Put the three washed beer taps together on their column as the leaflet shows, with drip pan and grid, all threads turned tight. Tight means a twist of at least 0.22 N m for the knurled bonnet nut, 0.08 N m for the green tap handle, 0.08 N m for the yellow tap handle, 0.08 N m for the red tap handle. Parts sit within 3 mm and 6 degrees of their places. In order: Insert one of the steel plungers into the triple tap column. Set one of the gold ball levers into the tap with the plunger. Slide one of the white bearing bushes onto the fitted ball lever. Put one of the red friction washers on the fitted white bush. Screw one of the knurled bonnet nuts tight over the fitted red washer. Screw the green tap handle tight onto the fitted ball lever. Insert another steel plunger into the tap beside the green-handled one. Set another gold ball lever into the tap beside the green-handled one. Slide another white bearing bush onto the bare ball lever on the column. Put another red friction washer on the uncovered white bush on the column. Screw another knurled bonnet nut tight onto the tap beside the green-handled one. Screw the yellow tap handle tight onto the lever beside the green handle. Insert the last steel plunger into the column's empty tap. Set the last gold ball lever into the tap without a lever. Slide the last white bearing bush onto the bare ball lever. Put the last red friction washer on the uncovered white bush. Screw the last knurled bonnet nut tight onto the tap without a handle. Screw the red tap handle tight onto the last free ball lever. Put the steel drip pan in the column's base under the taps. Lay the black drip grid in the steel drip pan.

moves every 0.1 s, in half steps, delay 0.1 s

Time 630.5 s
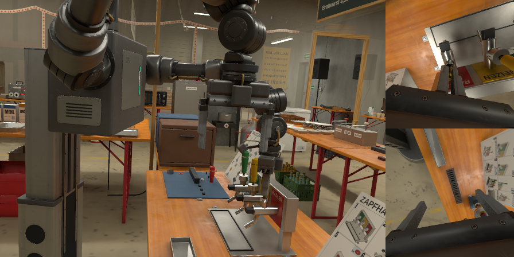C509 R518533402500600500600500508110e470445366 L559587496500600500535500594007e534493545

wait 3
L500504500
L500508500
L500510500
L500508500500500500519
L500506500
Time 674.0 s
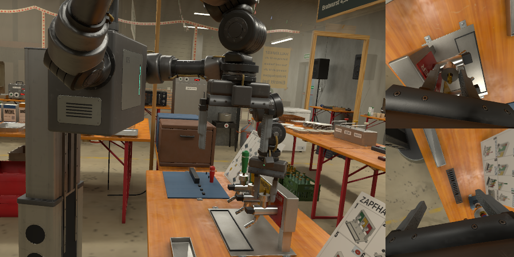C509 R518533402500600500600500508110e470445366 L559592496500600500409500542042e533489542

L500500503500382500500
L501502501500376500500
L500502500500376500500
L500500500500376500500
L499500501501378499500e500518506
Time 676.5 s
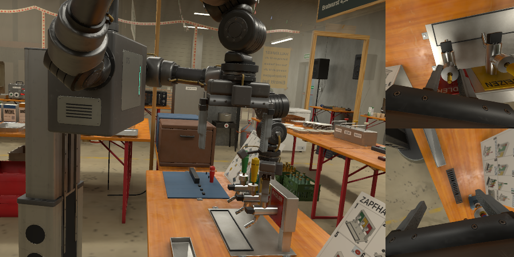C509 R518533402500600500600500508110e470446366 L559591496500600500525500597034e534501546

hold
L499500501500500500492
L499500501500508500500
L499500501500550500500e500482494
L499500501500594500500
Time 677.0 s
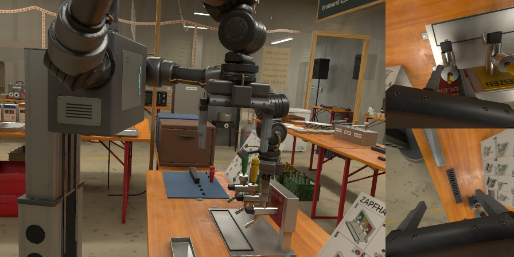C509 R518533402500600500600500508110e470446366 L559591496500600500528500596033e534501546

L499500501500620500500
L499500501500624500500
L499500501500624500500e496466487
L499500501500624500500
L501500501500622500500
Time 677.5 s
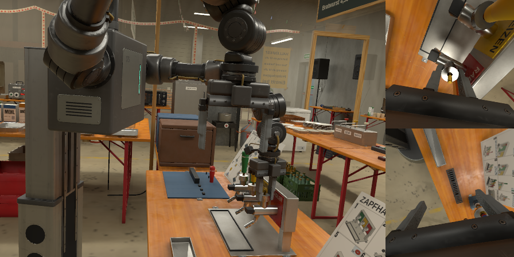C509 R518533402500600500600500508110e470445366 L559592495500600500595500530033e533493544

L501500501500622500500e496484490
L501500501500622500500e499492496
L501500501500624500500e500498500
L501500501500624500500e500500500
L501500501500622500500e500504500
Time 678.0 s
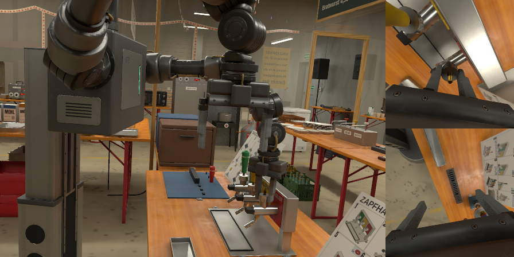C509 R518533402500600500600500508110e470445366 L559592495500600500570500428033e533489542

L503500500500622500500e499502496
L503500500500622500500e499500496
L503500500500624500500e499498496
L503500500500624500500e501498501
L503500500500626500500e500504500
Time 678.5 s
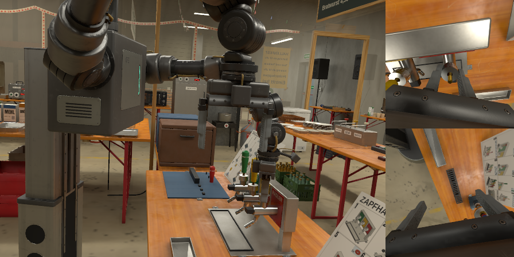C509 R518533402500600500600500508110e470445366 L559592496500600500468500405033e533489542

L503500500500622500500
L501500499499622499500e500496500
L501500499500624500500e501502501
L501500499500624500500e500506500
L501500499500614500500e501500501
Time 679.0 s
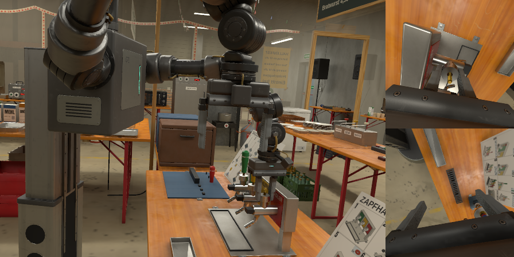C509 R518533402500600500600500508110e470445366 L559592496500600500401500488033e533489541

L501500499500576500500
hold
hold
hold
L500500497500500500510
L500500497500500500509
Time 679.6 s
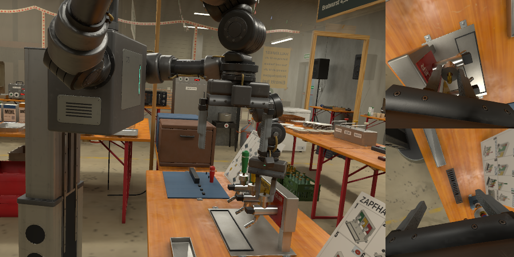C509 R518533402500600500600500508110e470445366 L559592496500600500409500541033e533489541

hold
hold
L499500501500474500500
L500500503500426500500
L500500503499390499500
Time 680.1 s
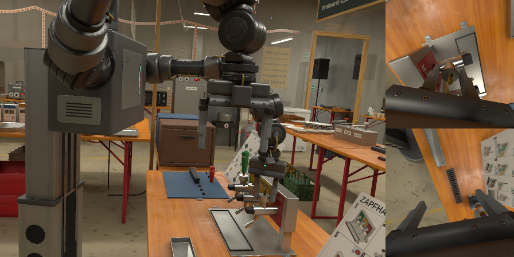C509 R518533402500600500600500508110e470445366 L559592495500600500407500536042e533489541

L499502501500378500500
L500500500500378500500
L499500499500378500500
L500500500500378500500e500522508
L501500501500376500500e500516506
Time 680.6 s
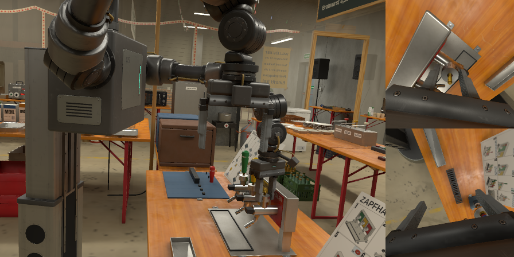C509 R518533402500600500600500508110e470445366 L559592495500600500422500437042e534497545

L500500500500376500500e501504499
L499500501500376500500e501502501
L499498499500378500500e499496501
L500500500500376500500e500498500
L500500500500376500500e501500499
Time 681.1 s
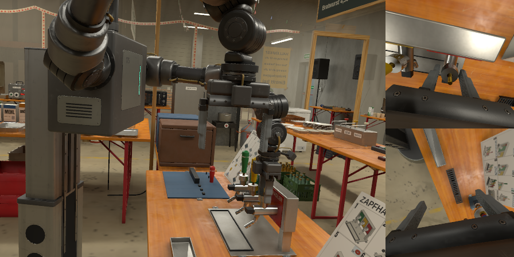C509 R518533402500600500600500508110e470446366 L559592496500600500522500402042e534499546

L500500500500378500500e501502499
L499500501500378500500e501504501
L500498500500376500500e502496496
L499500501500376500500e501498499
L500498500500374500500e501502499
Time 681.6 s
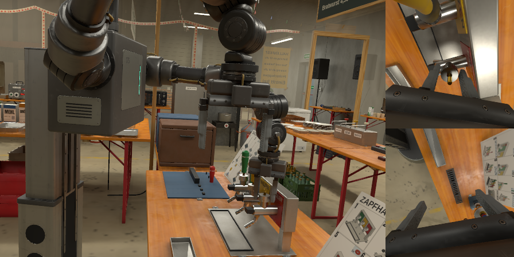C509 R518533402500600500600500508110e470445366 L559592496500600500597500475042e534499546

L499500501500378500500e501506501
L500500500500378500500e500498497
L500502500500376500500e499502499
L500498500500376500500e500498497
L499500501500404500500
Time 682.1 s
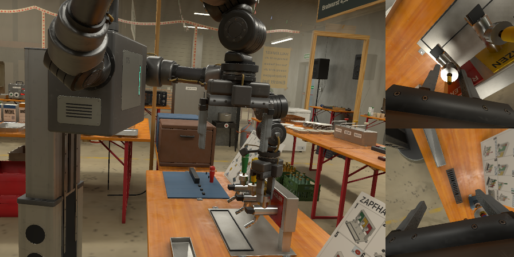C509 R518533402500600500600500508110e470445366 L559592496500600500565500576042e534499546

L500500500500450500500
L500502500500486500492
L500500500
hold
hold
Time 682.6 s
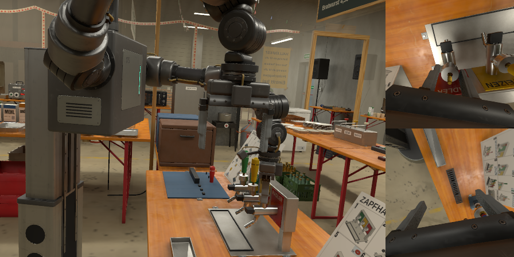C509 R518533402500600500600500508110e470445366 L559592496500600500526500597042e534500545

L500498500500500500492
hold
hold
hold
L500498500500528500500
L500498500500574500500
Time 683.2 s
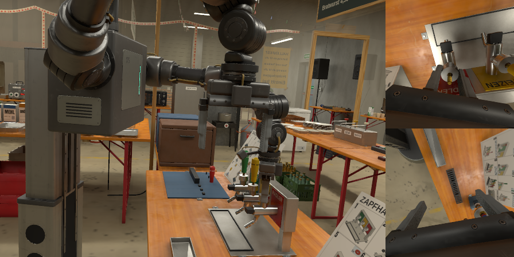C509 R518533402500600500600500508110e470445366 L559592496500600500526500597034e534500546

L500498500500610500500e500470492
L500500500500622500500
L500500500500624500500
L500498500500622500500e496466487
L501498501500622500500
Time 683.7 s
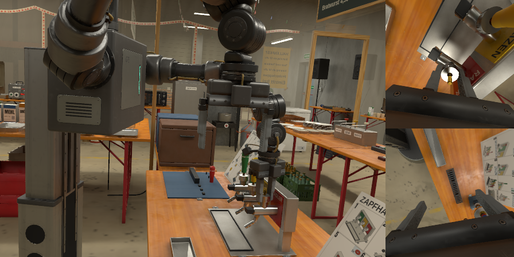C509 R518533402500600500600500508110e470445366 L559592495500600500591500540034e533494544

L501500501500622500500e496478490
L501498501500624500500e497492494
L501498501500624500500e500498500
L501498501500624500500e500498500
L501498501501624499500e499498496
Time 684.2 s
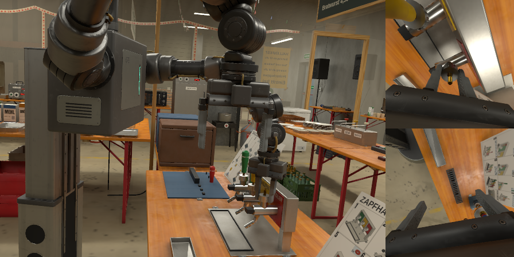C509 R518533402500600500600500508110e470445366 L559592495500600500577500437034e533490542

L501498501501624499500e499498496
L503498500500624500500e501500501
L503498500500624500500e500502500
L503498500500622500500e501498501
L503498500500624500500e501498501
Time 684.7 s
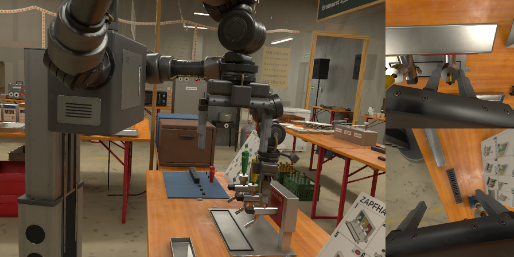C509 R518533402500600500600500508110e470445366 L559592496500600500478500402034e533490542

L503500500500626500500e501500501
L501500499499624499500e499500499
L501498499500624500500e501496501
L501500499500624500500e501500501
L501500499500624500500e501496501
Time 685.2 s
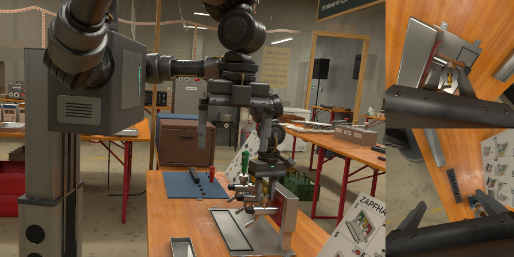C509 R518533402500600500600500508110e470445366 L559592496500600500403500476034e533490541

L501500499500598500500e501498501
L501498499500550500500
hold
hold
L500498500500500500510
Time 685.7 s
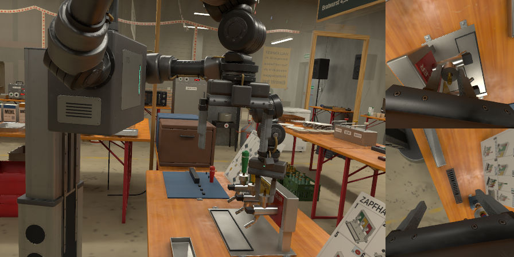C509 R518533402500600500600500508110e470445366 L559592496500600500409500541034e533490541

L501498499500500500508
hold
hold
L499500501500490500500
L499500501500450500500
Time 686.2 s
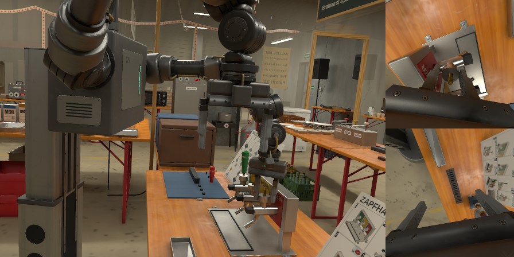C509 R518533402500600500600500508110e470445366 L559592495500600500409500542042e533489541

L499500501500406500500
L499502501500382500500
L500502500500376500500
L500500500500378500500
L499500501500376500500
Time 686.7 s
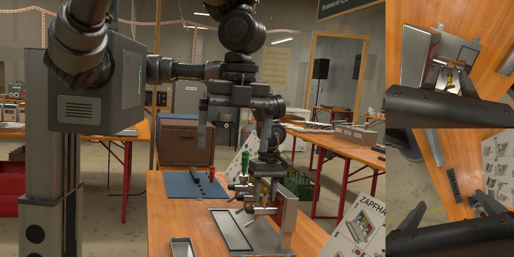C509 R518533402500600500600500508110e470445366 L559592496500600500406500466042e533495544

L500500500500376500500e501516504
L499500501500378500500e501504501
L500498500501376499500e500502497
L500500500501376499500e499502499
L499502499500376500500e500500497
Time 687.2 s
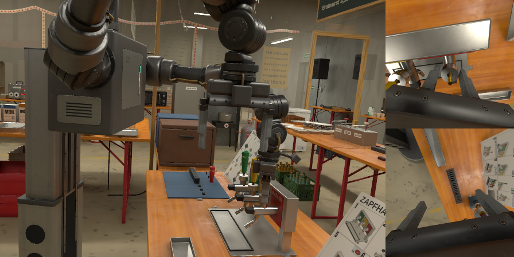C509 R518533402500600500600500508110e470445366 L559592496500600500489500401042e534499545

L500500500500378500500e499500501
L500498500500378500500e499498501
L499500501500378500500e500502503
L499500501500378500500e501504501
L499500501500376500500e500502503
